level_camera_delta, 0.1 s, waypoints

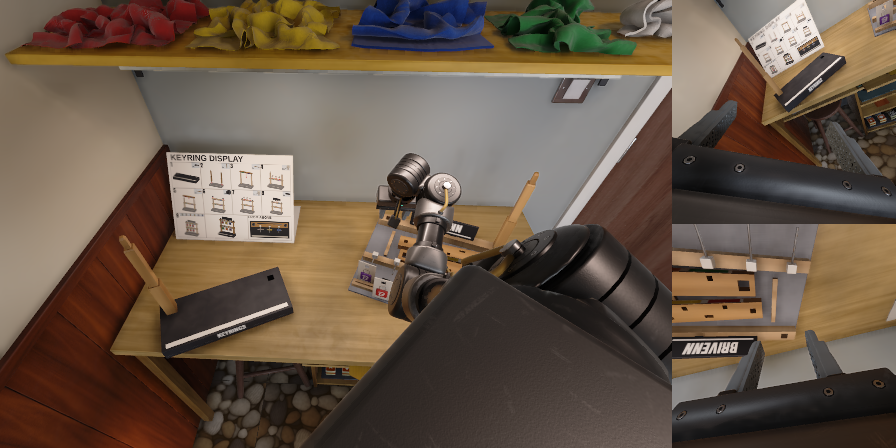R 159 639 659, -1 93 36, -100 -3 7, 51. L -303 558 27, -12 30 95, 71 69 -13, 110. Base. Head -45 46. Camera 826, 0 72 70, 100 0 0

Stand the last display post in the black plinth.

R628470504504508498500 L500500500500499500500 B500500500 E495500
